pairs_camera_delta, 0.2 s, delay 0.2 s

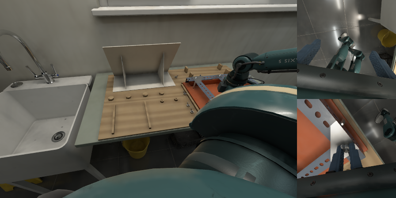R 346 25 549, 1 73 68, -27 66 -70, 14. L -441 222 44, 0 73 69, 22 -67 71, 110. Base. Head -39 43. Camera 481, 0 -73 -68

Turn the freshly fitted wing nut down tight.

R: position x=+0 y=+1 z=+0 rotation rx=-0.5 ry=+0.4 rz=+0.3 grip=+14 | L: position x=+0 y=+0 z=+0 | base forward=+0 left=+0 turn_left=+0.0
